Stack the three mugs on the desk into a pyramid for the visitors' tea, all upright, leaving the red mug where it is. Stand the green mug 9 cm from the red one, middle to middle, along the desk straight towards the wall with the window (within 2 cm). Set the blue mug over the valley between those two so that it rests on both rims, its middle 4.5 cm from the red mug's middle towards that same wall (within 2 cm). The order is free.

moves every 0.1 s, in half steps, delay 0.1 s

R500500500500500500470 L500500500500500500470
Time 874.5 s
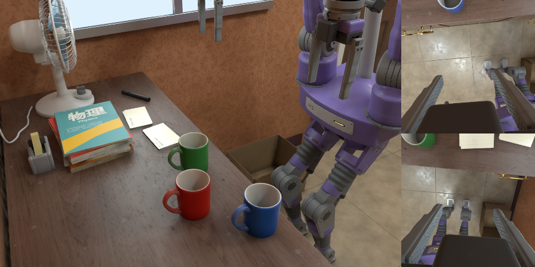C533 R503576495500600500454500589080e584525558 L562580413500600500454500589080e635522487

R497512488498498504500 L493512490498500504500
R490532467494496508500 L482530477496500509500
R487554446493494512500 L473548462493500512500
R480568430491492516500 L465562450491500516500
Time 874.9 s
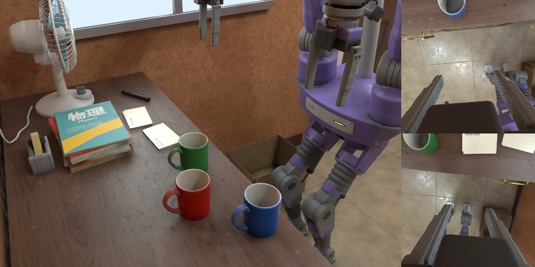C533 R502581491496600497453500588050e585525558 L560584410496600498454500589080e634522486

R479574423487492519500 L459570445491500520500
R479576423487490519500 L457570444488500521500
R479576423487490519500 L459570445488500521500
R479576423487490519500 L459570445489498519500
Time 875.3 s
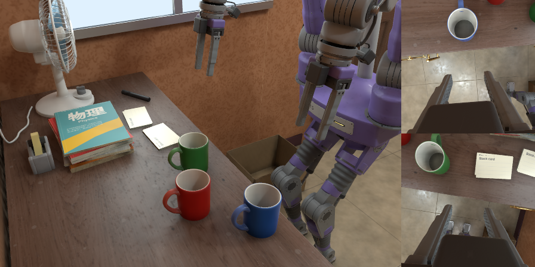C533 R498597474483598489447501585050e583527554 L551599398482598491455500589050e631523482

R480576421487492519500 L460570443489498519500
R480576421487492519500 L459568445489500519500
R480568430488492517500 L465560450490500517500
R486554443489492515500 L472550459493500516500
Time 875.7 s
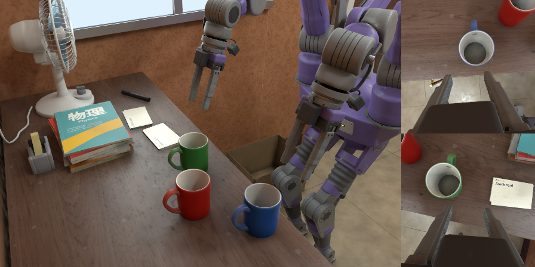C533 R493614457471593479441500581050e579530547 L542614386468593483454500589050e626526475

R492534464 L481532474495500511500
R498514486498498504500
hold
L501500503
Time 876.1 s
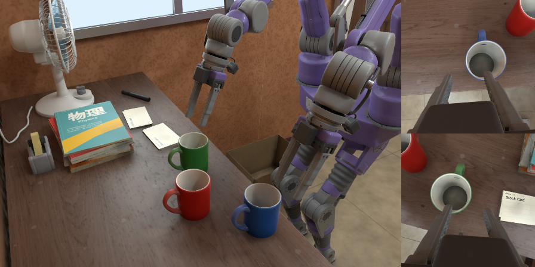C533 R492620451467591474439500579050e576533543 L539620381462591481454500589050e623529470

R500500500
R492508494 L491508496
R479522484 L477522488
R470538478 L466538483
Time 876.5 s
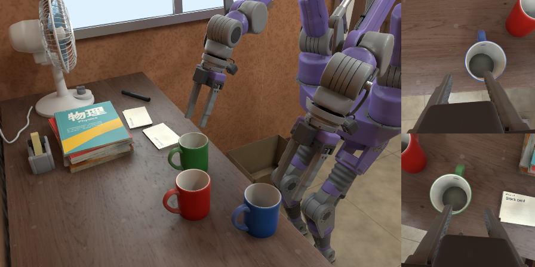C533 R491621450467591474439500579050e576534542 L538621381462591481454500589050e622529470

R469552476 L464552482
R476552481 L473552486
R486544487500500500486 L484542491500500500486
R492532494 L491532496
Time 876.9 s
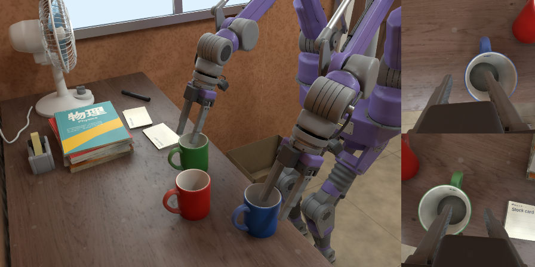C533 R485631445467591475439500579050e570540536 L531631378463591481454500589050e616534463

R495524498 L495524498
R496514498 L496516498
hold
hold
